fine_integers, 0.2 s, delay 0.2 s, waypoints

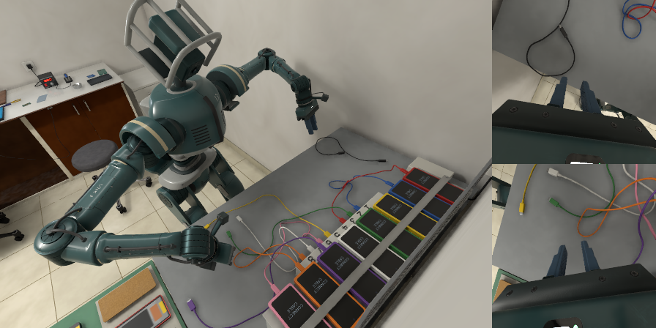R 353 -314 94, -9 34 -94, 97 26 0, 28. L 380 357 121, 34 -4 -94, -12 -99 0, 27. Base. Camera 660 -546 766, -45 60 -66, 85 52 -10
35331,-31445,9404,-17236,-22520,-3136,2817,38019,35709,12094,30695,-1878,5477,2676,0,0,0

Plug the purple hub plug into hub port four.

34487,-37916,8563,-9530,-26383,-1722,2817,38028,35709,12091,30696,-1879,5475,2676,-6,1,-2
